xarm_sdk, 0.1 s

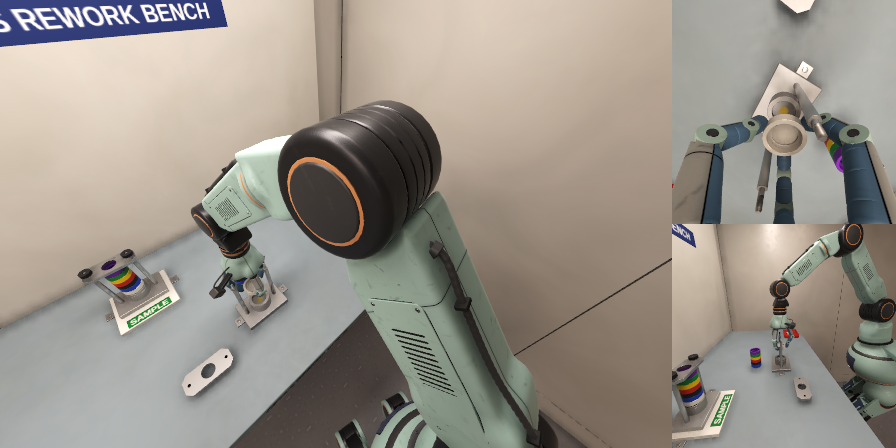R 440 225 960, 0 0 -100, 95 32 0, 44, tips 0 -29 146, 26 15 146, -27 16 146. Base. Camera 47 174 1515, 64 -31 -70, -43 -90 0
arm.set_servo_cartesian([440.3, 224.8, 960.1, 179.9, 0.1, 108.4])
arm.set_gripper_position(265)
arm.move_thumb(0.0, -29.2, 146.2)
arm.move_index(26.2, 15.1, 146.1)
arm.move_middle(-26.7, 15.5, 146.0)
base.move(0.0, 0.0, 0.0)

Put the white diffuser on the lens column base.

arm.set_servo_cartesian([440.3, 224.9, 927.1, 179.7, -0.1, 108.5])
arm.set_gripper_position(175)
arm.move_thumb(0.0, -18.8, 142.7)
arm.move_index(13.3, 7.9, 141.6)
arm.move_middle(-13.4, 7.3, 141.6)
base.move(0.0, 0.1, 0.0)
